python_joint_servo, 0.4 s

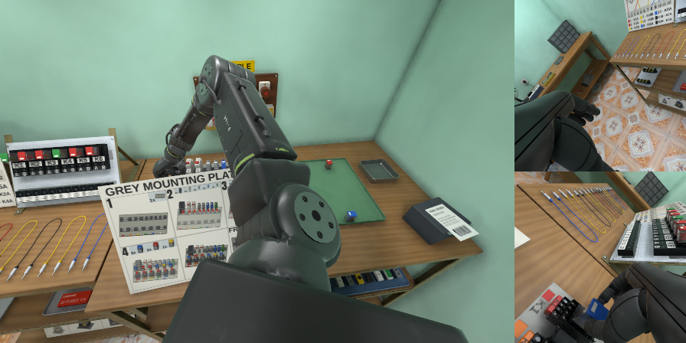R joints -59 125 2 76 20 24 86, 520 -488 875, -1 -1 -100, 92 39 -1, 8, tips 13 25 104, 13 53 105, 6 38 52, -8 36 47, -19 35 43. L joints 140 61 -123 114 87 -68 52, 506 258 1161, 0 0 -100, -100 0 0, 81, tips 13 10 103, 18 -89 104, 3 -90 105, -11 -90 102, -24 -88 86. Torso joints 731. Base. Head -75 43. Camera 74 -80 1406, 19 -71 -68, -97 -26 0
right.servo_j([-1.034, 2.186, 0.039, 1.324, 0.353, 0.423, 1.509])
right.gripper.move(0.008)
right.move_thumb(0.013, 0.025, 0.104)
right.move_index(0.013, 0.053, 0.105)
right.move_middle(0.006, 0.038, 0.052)
right.move_ring(-0.008, 0.036, 0.047)
right.move_little(-0.019, 0.035, 0.043)
left.servo_j([2.450, 1.061, -2.142, 1.997, 1.523, -1.191, 0.913])
left.gripper.move(0.081)
left.move_thumb(0.013, 0.010, 0.103)
left.move_index(0.018, -0.089, 0.104)
left.move_middle(0.003, -0.090, 0.105)
left.move_ring(-0.011, -0.090, 0.102)
left.move_little(-0.024, -0.088, 0.086)
torso.move(0.731)
base.move(0.000, 0.000, 0.000)
head.move(-1.309, 0.751)

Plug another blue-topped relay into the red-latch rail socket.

right.servo_j([-1.111, 2.181, 0.092, 1.282, 0.365, 0.427, 1.490])
right.gripper.move(0.000)
right.move_thumb(0.015, 0.051, 0.092)
right.move_index(0.018, 0.027, 0.093)
right.move_ring(-0.008, 0.035, 0.047)
right.move_little(-0.018, 0.036, 0.043)
left.servo_j([2.445, 1.052, -2.142, 1.988, 1.524, -1.187, 0.912])
